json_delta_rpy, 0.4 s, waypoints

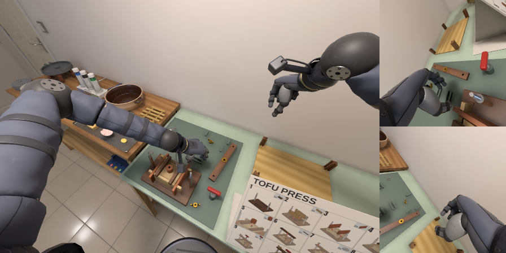R 514 -219 1223, 0 0 -100, 100 0 0, 17, tips 15 24 124, 15 69 125, 6 43 74, -10 40 66, -22 39 60. L 474 12 938, 10 0 -99, -40 92 -4, 39, tips 15 -20 125, 24 -73 125, 6 -74 125, -10 -41 63, -21 -39 57. Base. Camera 130 9 1514, 69 7 -72, 10 -99 0

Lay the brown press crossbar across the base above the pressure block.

{"right": {"position": {"x": 0.2, "y": -0.6, "z": 0.1}, "rotation": {"roll": 0.1, "pitch": 0.0, "yaw": 0.0}, "thumb": {"thumb_x": 0.3, "thumb_y": 0.2, "thumb_z": -0.3}, "index": {"index_x": 0.5, "index_y": 0.7, "index_z": -0.3}, "middle": {"middle_x": 0.2, "middle_y": 0.0, "middle_z": 0.5}, "ring": {"ring_x": -0.7, "ring_y": 0.0, "ring_z": -0.2}, "little": {"little_x": 0.2, "little_y": 0.0, "little_z": 0.1}}, "left": {"position": {"x": 30.1, "y": -70.3, "z": -20.0}, "rotation": {"roll": 1.2, "pitch": -2.8, "yaw": -26.3}, "thumb": {"thumb_x": 0.2, "thumb_y": 0.5, "thumb_z": 0.0}, "index": {"index_x": 0.0, "index_y": 0.1, "index_z": 0.0}, "middle": {"middle_x": 0.0, "middle_y": -0.5, "middle_z": 0.0}, "ring": {"ring_x": 0.0, "ring_y": 1.1, "ring_z": 2.5}, "little": {"little_x": 0.0, "little_y": 0.0, "little_z": 2.2}}, "base": {"forward": -0.2, "left": 0.0, "turn_left": 0.0}}
